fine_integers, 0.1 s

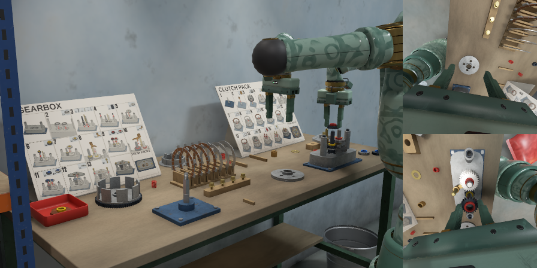R 369 -34 154, -1 0 -100, -98 -21 1, 35. L 377 267 217, 1 0 -100, 100 -2 1, 67. Base. Camera -477 1364 466, 72 -65 -22, -67 -74 0
36854,-3360,15353,24381,-19734,-167,3467,37677,26715,21720,22378,22004,101,6725,0,0,0

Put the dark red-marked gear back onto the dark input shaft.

36972,-3414,14711,24384,-19730,-166,11,37673,26744,21709,22373,22005,96,6725,0,1,1
